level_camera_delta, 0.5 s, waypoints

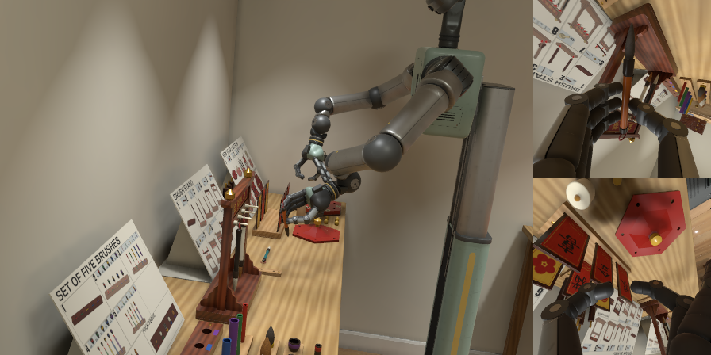R 203 547 2109, -19 93 -32, 78 -5 -62, 20, tips 0 -20 129, 23 103 129, 0 18 131, -23 103 129. L 109 530 1583, -81 45 -37, 54 35 -76, 8, tips 0 18 145, 23 -8 146, 0 -8 146, -23 -7 146. Base. Camera 743, 2 25 97, 100 -9 0

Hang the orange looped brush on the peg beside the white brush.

R500500500500500500501t500500500i500500500m500500500r500500500 L438476383434493524492t500488495i500507497m500507497r500507497 B500500500
